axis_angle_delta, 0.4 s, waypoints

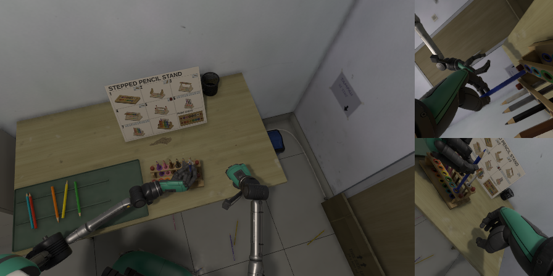R 607 -219 899, 10 -7 -99, 62 78 1, 24, tips 15 27 124, 21 66 125, 4 66 126, -13 67 122, -28 69 110. L 578 -40 943, 99 -11 -9, 11 99 2, 5, tips 15 -36 125, 24 -57 126, 7 -56 126, -11 -43 56, -22 -42 51. Base. Camera 271 -228 1937, 41 16 -90, 37 -93 1

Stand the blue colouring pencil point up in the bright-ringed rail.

right position: 0.0 0.0 0.0; gripper: 2.4; thumb: 0.0 0.0 0.0; index: 0.0 0.0 0.0; ring: 0.0 -0.1 0.0; little: 0.0 0.0 0.0
left position: -0.1 -0.1 -1.1; rotation: 0.85 -0.50 -0.19 0.1; gripper: 0.0; thumb: 0.1 -1.0 -0.3; index: -0.1 0.4 -0.1; middle: -0.1 0.5 -0.2; ring: 0.0 0.0 0.0; little: 0.0 0.0 0.0
